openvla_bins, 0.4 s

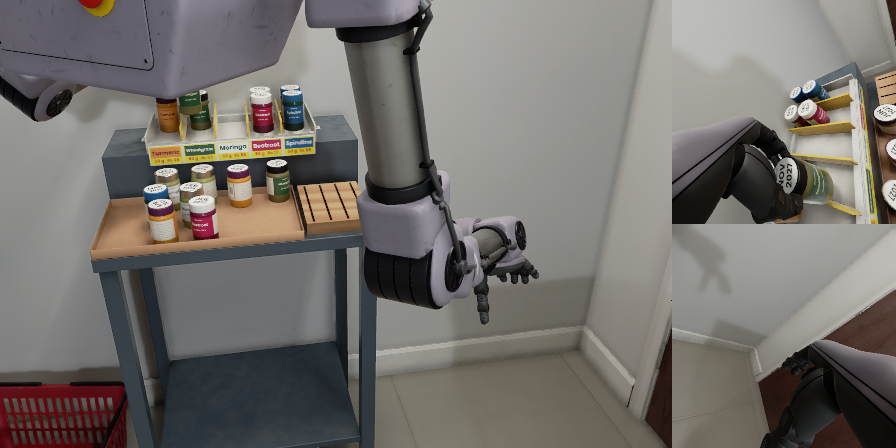R 294 133 1104, 29 83 48, 55 -55 63, 96, tips 15 -12 123, 26 105 124, 5 106 125, -16 106 122, -40 102 103. L -331 -331 1333, -16 81 56, -60 37 -71, 43, tips 15 -17 124, 23 -75 126, 5 -74 125, -12 -43 56, -28 -40 51. Base. Camera 1365, -2 -89 -45

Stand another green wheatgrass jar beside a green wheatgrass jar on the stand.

128 128 128 128 128 128 255 128 128 128 128 128 128 128 128 128 128 128 128 128 128 128 133 140 163 129 157 142 75 128 125 127 128 128 128 128 128 128 128 128 128 128 128 128 128 128 128
